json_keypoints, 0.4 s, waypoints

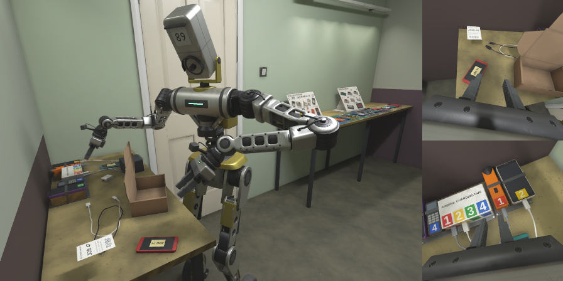R 278 -618 106, 46 -33 -82, -57 -82 0, 24. L 383 119 154, 54 -54 -64, -71 -71 0, 46. Base. Camera 892 573 523, -80 -52 -29, -53 85 -3
{"right": {"points": [222.4, -578.2, 204.4, 290.6, -599.9, 105.7, 265.6, -635.6, 105.9]}, "left": {"points": [318.1, 184.5, 231.4, 359.4, 95.8, 154.4, 406.4, 142.6, 154.2]}, "base": [0.0, 0.0, 0.000]}

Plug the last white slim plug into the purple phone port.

{"right": {"points": [310.9, -479.2, 228.2, 342.5, -481.9, 110.4, 308.8, -509.6, 110.1]}, "left": {"points": [318.0, 184.8, 231.5, 359.3, 96.1, 154.6, 406.2, 142.9, 154.3]}}
